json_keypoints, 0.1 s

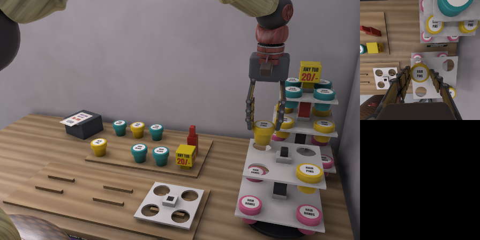R 632 -345 252, 0 0 -100, 16 -99 0, 56. Base. Camera -122 -487 618, 80 42 -43, 45 -89 -4
{"arm": {"points": [631.7, -345.1, 372.5, 625.8, -307.7, 252.4, 637.8, -383.0, 252.6]}, "base": [0.0, 0.0, 0.000]}

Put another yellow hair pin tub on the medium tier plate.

{"arm": {"points": [631.2, -344.5, 364.7, 625.7, -308.7, 244.6, 637.1, -380.7, 244.7]}, "base": [0.2, 0.2, 0.000]}
